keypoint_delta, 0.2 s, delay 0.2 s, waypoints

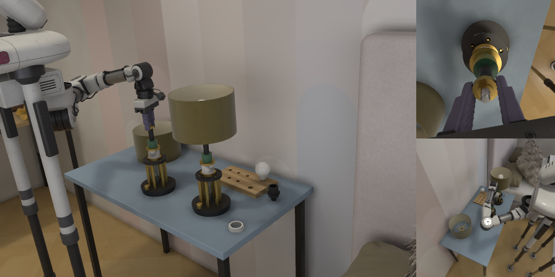R -280 519 1570, 0 100 0, -38 0 -92, 27. Base. Camera 802, -3 35 94, 100 8 0

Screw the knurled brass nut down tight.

R502499500502500508498500494 B500500500
